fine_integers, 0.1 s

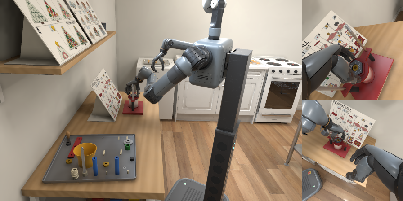R 514 -256 273, -32 13 -94, 83 51 -21, 40, tips 17 18 124, 26 75 125, 6 75 124, -15 75 121. L 600 -10 125, 2 0 -100, -100 -1 -2, 61, tips 16 -6 124, 27 -83 125, 6 -83 125, -13 -42 58. Base. Camera -257 1271 739, 44 -81 -40, -87 -49 3
51392,-25556,27280,-14009,-24155,679,3996,1654,1846,12382,2610,7503,12452,560,7482,12446,-1510,7515,12121,59997,-974,12498,-22196,21993,-243,6061,1624,-616,12380,2687,-8324,12490,560,-8330,12474,-1347,-4236,5847,0,0,0

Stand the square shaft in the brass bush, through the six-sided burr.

51379,-25540,27292,-14009,-24157,680,3989,1660,1821,12392,2599,7545,12466,560,7449,12415,-1550,7553,12118,60004,-977,12544,-22196,21993,-244,6344,1627,-652,12379,2731,-8640,12483,560,-8630,12472,-1348,-4146,6338,-3,2,3
